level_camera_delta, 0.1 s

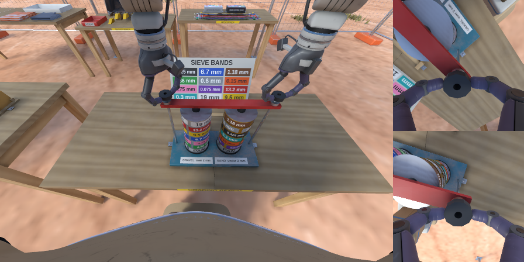R 247 265 317, 1 100 0, 97 -1 23, 33, tips 0 -25 130, 0 24 130. L -94 265 322, 0 100 1, -64 1 -77, 36, tips 0 24 130, 0 -28 131. Base. Camera 548, 0 80 60, 100 0 0

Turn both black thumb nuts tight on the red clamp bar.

R499501501500555500484t500508496i500489495 L500500500500554500483t500495497i500514495 B500500500
